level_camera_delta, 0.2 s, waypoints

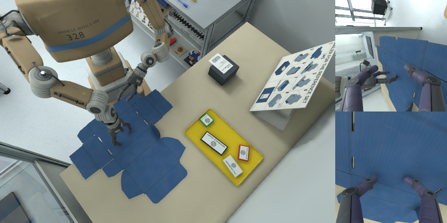R -230 1038 271, 15 97 -19, 51 9 86, 60, tips 0 -39 146, 0 38 146. L -234 974 453, -56 51 -66, 38 86 35, 60, tips 0 38 146, 0 -38 147. Base. Camera 1860, -1 93 37, 100 1 0

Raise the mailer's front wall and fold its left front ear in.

R497509502499500502510t500500500i500510502 L467505551495504511499t500500500i500500500
